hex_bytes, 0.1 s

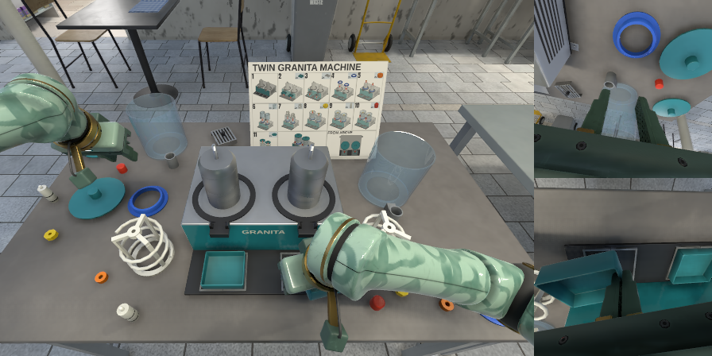R 67 465 167, -11 97 23, -97 -5 -25, 1. L -316 379 397, -1 88 48, -100 0 -3, 35. Base. Head 0 49. Camera 564, 0 75 66, 100 0 0

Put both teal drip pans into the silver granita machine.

7A785B85981975D882FFF82088983D800800800ADD800800800800800
